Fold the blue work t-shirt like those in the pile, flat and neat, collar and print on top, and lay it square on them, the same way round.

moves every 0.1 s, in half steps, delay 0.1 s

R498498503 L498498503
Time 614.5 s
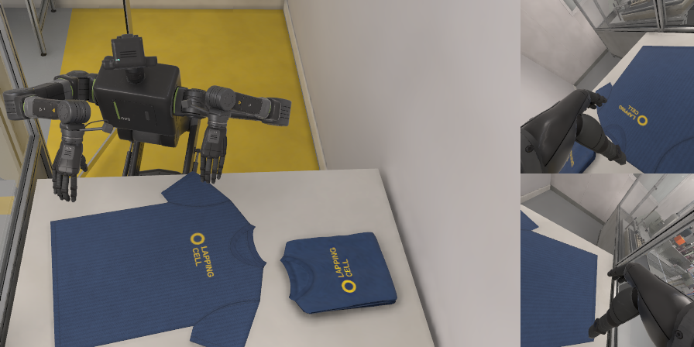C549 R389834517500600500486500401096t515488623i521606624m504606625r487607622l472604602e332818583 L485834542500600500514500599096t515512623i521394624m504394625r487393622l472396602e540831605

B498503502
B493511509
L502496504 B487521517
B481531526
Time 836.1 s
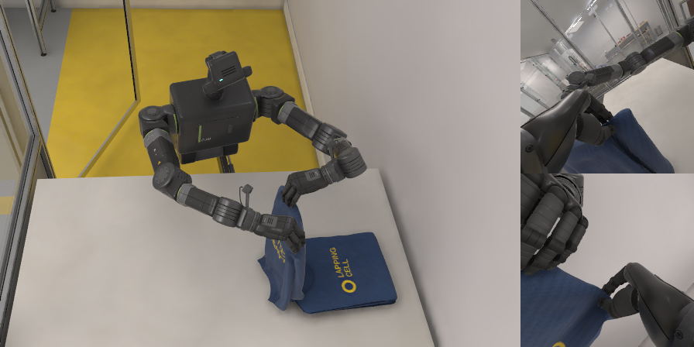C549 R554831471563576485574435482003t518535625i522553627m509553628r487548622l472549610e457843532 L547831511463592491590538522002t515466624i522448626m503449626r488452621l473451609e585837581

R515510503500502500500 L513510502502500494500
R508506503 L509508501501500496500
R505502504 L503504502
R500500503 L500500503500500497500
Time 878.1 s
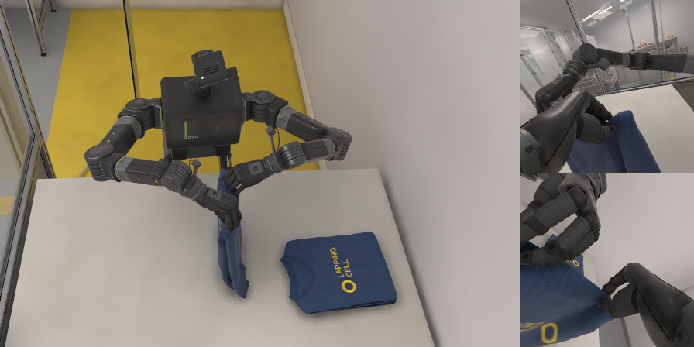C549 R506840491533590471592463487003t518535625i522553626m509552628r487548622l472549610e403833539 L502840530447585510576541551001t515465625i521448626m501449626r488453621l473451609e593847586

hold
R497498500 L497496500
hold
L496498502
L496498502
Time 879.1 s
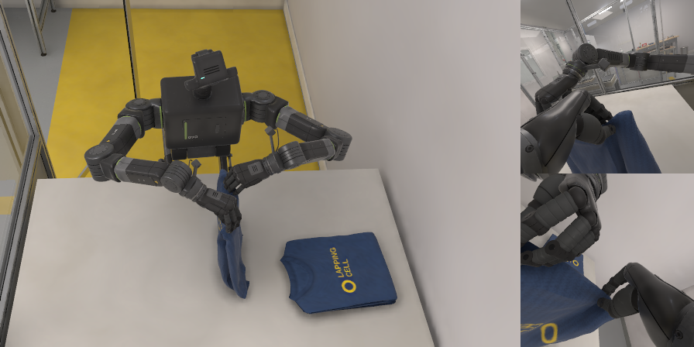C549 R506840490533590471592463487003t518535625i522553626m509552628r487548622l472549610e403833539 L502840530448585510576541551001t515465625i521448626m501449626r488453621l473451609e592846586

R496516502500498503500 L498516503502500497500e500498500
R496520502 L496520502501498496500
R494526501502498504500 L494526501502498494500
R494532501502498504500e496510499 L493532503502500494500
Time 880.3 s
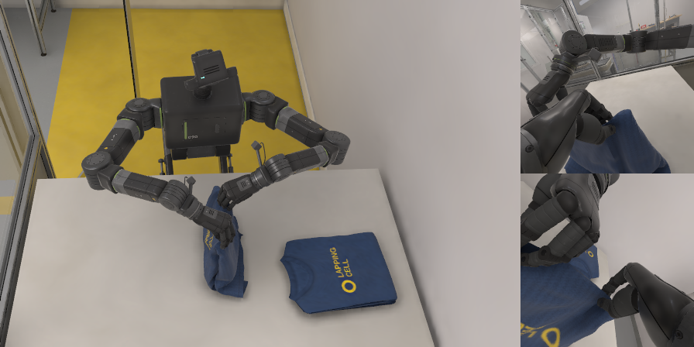C549 R501861490526594478595471490003t518534625i522553626m509552627r487547622l472549610e400842538 L497861529460591512580528554001t514465625i521448626m501450626r488453621l473451609e592850584

R476540500504498508500e490512500 L473540500498500489500e486498485
R472542497507498507500e490514500 L471542499498498489500e483500483
R471536496505498506500e489512502 L468538499497498490500e483498483
R470538498505498506500 L468538499497498490500
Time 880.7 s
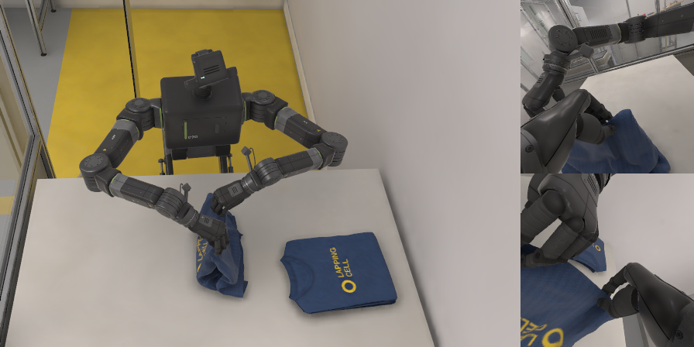C549 R496870489522596481597476490003t518534625i522553626m509552627r487547622l472549610e398845538 L492870529466594510581523554001t514465625i521448626m501450626r488453621l473451609e589849582

R471532499505498506500 L468534499497500490500
R474528498505498506500 L471528499499500492500
R478522499504500505500 L474522501500500493500
R481516499502500504500 L480518500499498494500
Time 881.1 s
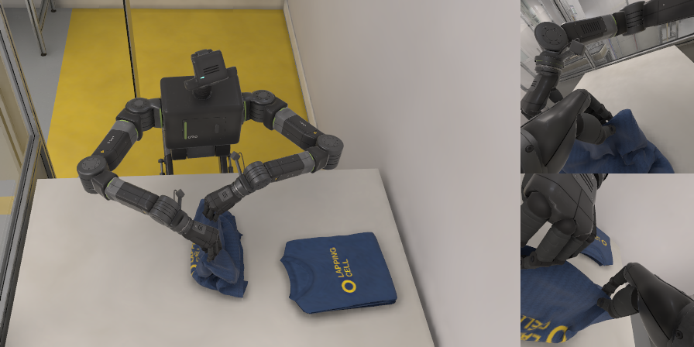C549 R490876488518597485598481490003t518534625i522553626m509552627r487547622l472549610e395848539 L486877528472596509582519554001t514465625i521448626m501450626r488453621l473451609e585849578

R484512501 L484512501498498496500
R489508502500498503500 L489508502
R494504501
hold
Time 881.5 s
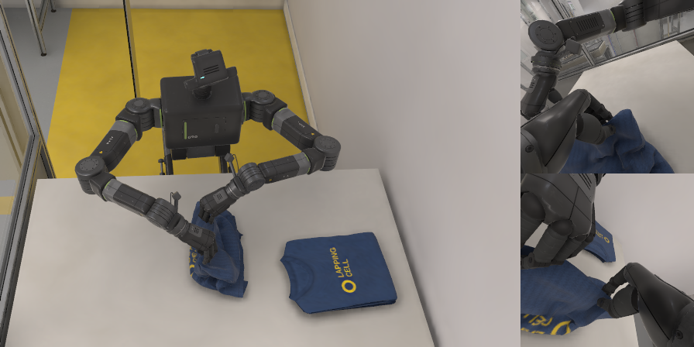C549 R487879488516598486598483491003t518534625i522553626m509552627r487547622l472549610e393849539 L483879528474596508582517554001t514465625i521448626m501450626r488453621l473451609e583848576

hold
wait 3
L500500503
hold
hold
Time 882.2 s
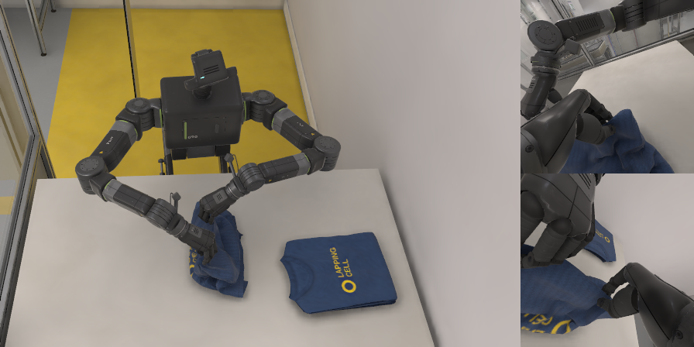C549 R487879488516598486598483491003t518534625i522553626m509552627r487547622l472549610e394849539 L483880528474596508582517554001t514465625i521448626m501450626r488453621l473451609e583849576

hold
L502498501501500498500
hold
R500498503
hold
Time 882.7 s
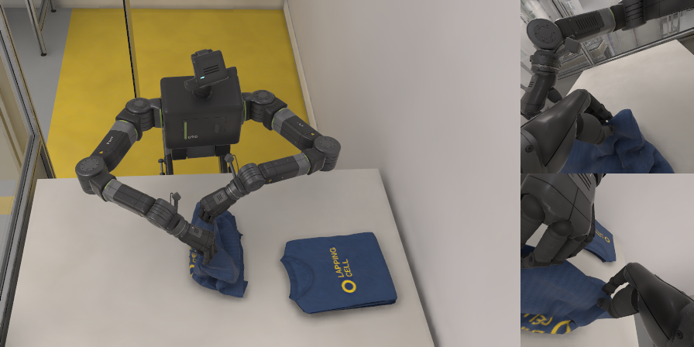C549 R487879488516598486598483491003t518534625i522553626m509552627r487547622l472549610e394849539 L484880528475596509582516554001t514465625i521448626m501450626r488453621l473451609e583849575

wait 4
R494496501 L493498503
R488496499502500501500 L486498502498500499500
R480498500 L478498499
R473498500500500503500 L474498498
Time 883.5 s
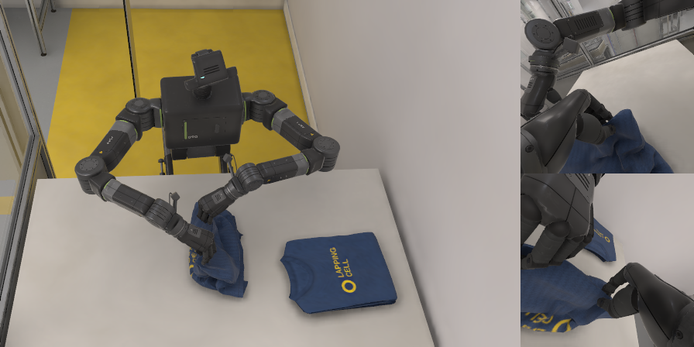C549 R486879488516598486598483491003t518534625i522553626m509552627r487547622l472549610e393849539 L482880528475597508582516554001t514465625i521448626m501450626r488453621l473451609e582848575

R466500500500500503500 L466498500
R462498497502502504500 L461498499498500499500e471486479
R455500497 L452498498
R451498496502500504500e475496511 L449498495498500496500
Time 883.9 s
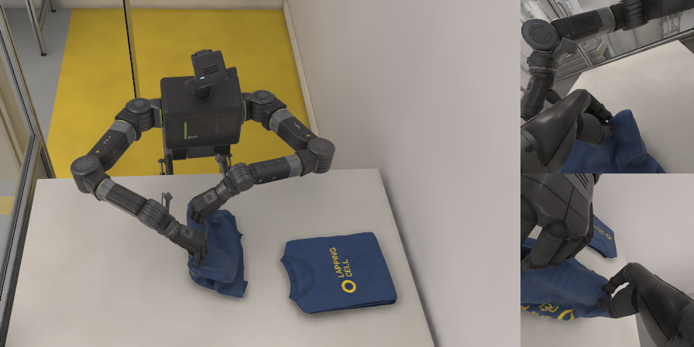C549 R479880487514598487598485490003t518534625i522552626m509552627r487547622l472549610e390850541 L475880527476597508583516554001t514465625i521448626m501450626r488453621l473451609e577847571

R446500496502500504500 L444500496
R444500496503500507500 L444502496497500498500
R445506497503500507500 L445504497497500498500
R446506496503500507500 L445504497497498498500
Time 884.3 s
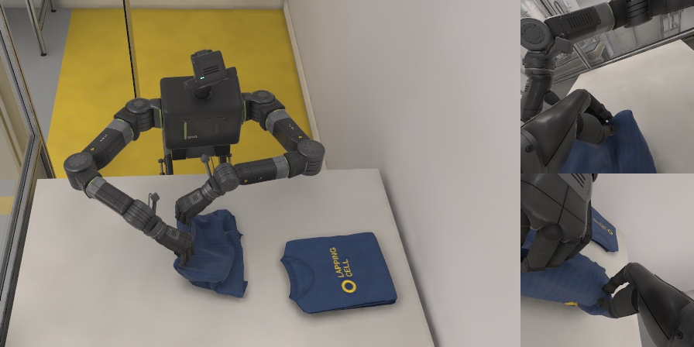C549 R468880486511599488599488490003t518534625i522552626m509552627r487547622l472549610e384850543 L464881526478597507583515554001t514465625i521448626m501450626r488453621l473451609e568844566

R449512495505500506500 L445510497496498495500
R451520496505500506500 L448520497496500495500e448492480
R454528496504500508500 L451528496495500494500
R454536496506500509500 L452536498494500495500
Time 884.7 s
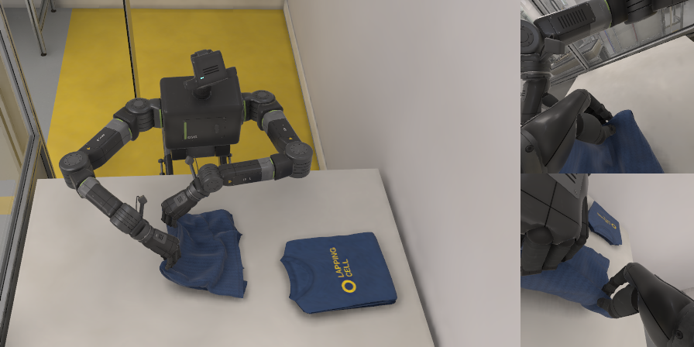C549 R457884485507599491599492489003t518534625i522552626m509552627r487547622l472549610e380851545 L453884525481598505583513554001t514465625i521448626m501450626r488453621l473451609e558843561

R456540496507500507500 L453540500494500495500
R455542497507500507500e487510508 L454544499494500495500
R455542497504500508500e487508508 L454542499495500494500
R456538496504500508500 L454540499495500494500
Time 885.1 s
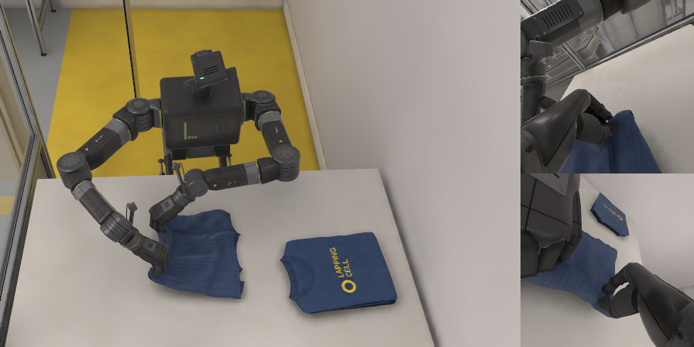C549 R448893484502600496599498489003t518534625i522552626m509552627r487547622l472549610e377854547 L443893524485599501584512553001t514465625i521448626m501450626r488453621l473451609e548844558

R458534497505500506500 L457536498495500494500
R462532497505500506500 L461534499495500494500
R467528498504502505500 L466528500496498495500e456534493
R471526499502502504500 L470524501496498495500e462546495
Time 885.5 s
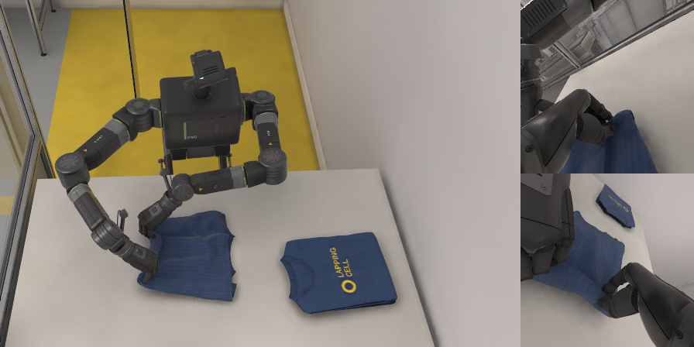C549 R439900483498600499599502489003t518534625i522552626m509552627r487547622l472549610e375856548 L435900523490599498585510552001t514465625i521448626m501450626r488453621l473451609e538846556

R476520500502502504500 L474522501e468544497
R480516500 L480516500497500498500e472530497
R486512499502500504500 L484512501497500498500e478518499
R490508500 L490508500
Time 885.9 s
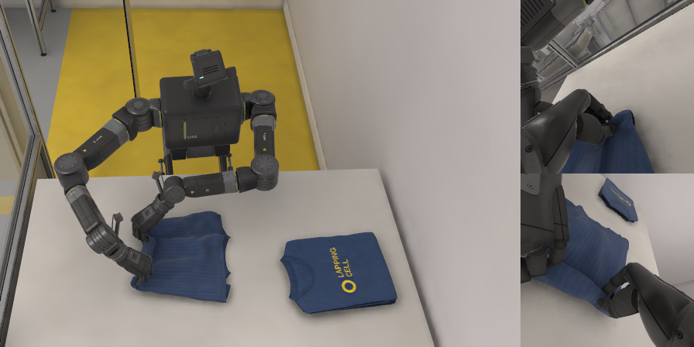C549 R434904483496600500599504488003t518534625i522552626m509551627r487547622l472549610e374857549 L430905522492600496584509553001t514465625i521448626m501450626r488453621l473451609e532854555

R496502502 L494504501498500499500
hold
hold
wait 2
R502498501t501534484i497479490m496488493r500501500l500501500 Lt504465484i498521490m503510495r500501499l499499500
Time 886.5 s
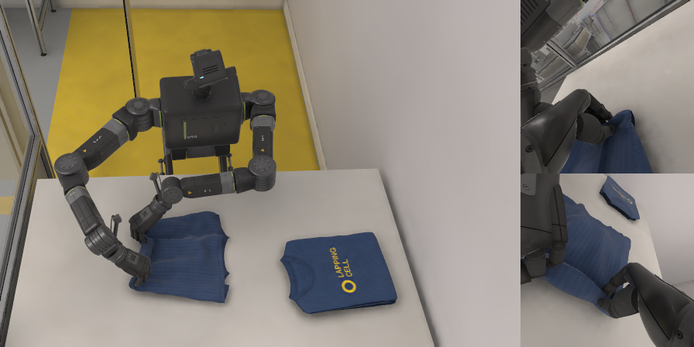C549 R433905483495600501599505488003t518534625i522552626m509551627r487547622l472549610e374858549 L429906522493600495585508553001t514465625i521448626m501450626r488453621l473451609e530855555

Rt499519492i499493497m496498497r500508500l498509501 Lt503480492i500508496m502500498r500496500l498491501
Rt498497498i499512500m497515499r500519502l499521501 Lt501503499i500488500m501486500r498480502l498479501
Rt498486499i499521499m500518499r499524500l501524500 Lt500515500i499480500m502479500r499479501l500478500
Rt498482500i499520498m500516499r501518500l502517499 Lt500519500i499481499m502481499r501478500
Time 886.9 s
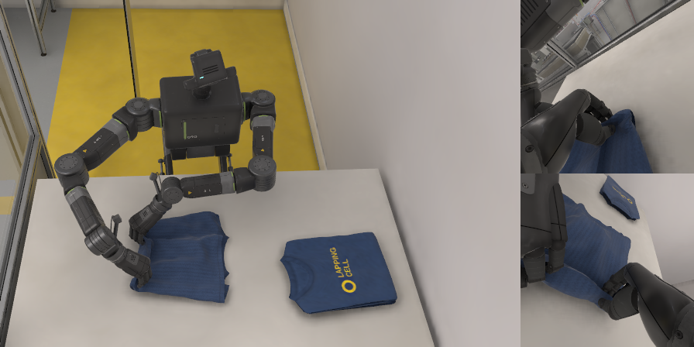C549 R433906482495600501599505488010t517534623i521559626m504560626r487561623l470564611e374858549 L429906522493600495585508553009t515466624i522442626m503441626r487440622l470436610e530855555

Ri500513499m500512500r501510498l501509499 Lt500514500i500487499m501488499r501489499l501491499
Rt499495501i500504500m500506500l501503499 Lt500505500i500495500l501495500
Rt500500501 Lt500500501i500499500m500499500r500499500l501497500
Lt500499500
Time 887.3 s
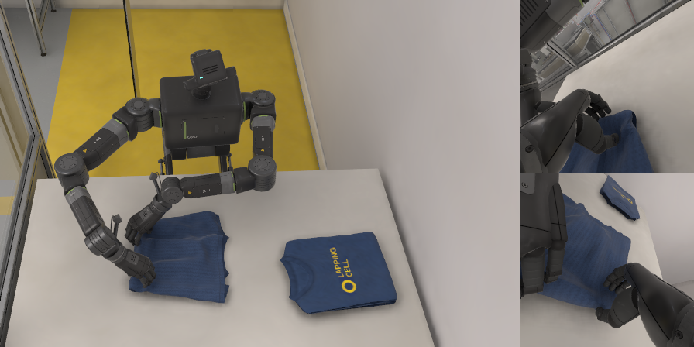C549 R433906482495600501599505488042t515518624i521575625m504574625r488575621l472576609e374858549 L429906522493600495585508553042t515482624i521425626m504425625r487425621l472423609e530855555

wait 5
R500496503 L502496504
R500492503 L502492504
R500486503 L502486501
R502482501 L502482501
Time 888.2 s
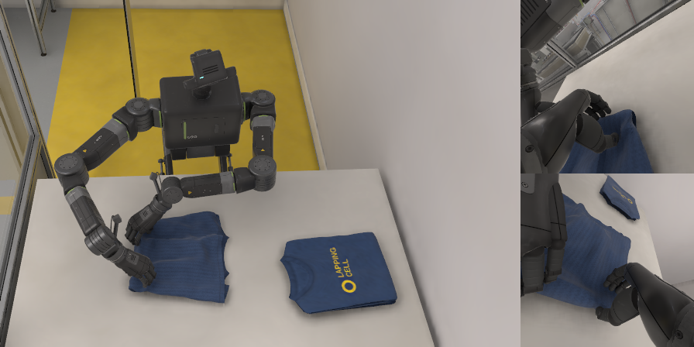C549 R433905483495600501599505488041t515519625i521575625m504575625r488575621l473577609e374857549 L429905522493600495585508553040t515481624i521426625m504425625r487425622l473423609e530855555

R502478501498502499500 L503478502
R502474501 L503476502
R500472503 L506472502
R502468504 L507468500
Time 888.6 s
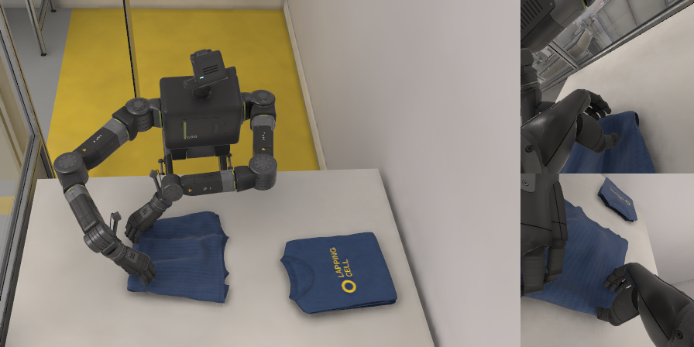C549 R433902482495600501599505487041t515519625i521575625m504575625r488575621l473577609e373856549 L429902522493600495585508553040t515481624i521426625m504425625r487425622l473423609e530853555

R502466504501502498500 L510464500
R502464501500502497500 L510464500
R500466503 L516464499
R504464505498502499500 L525462496499500502500
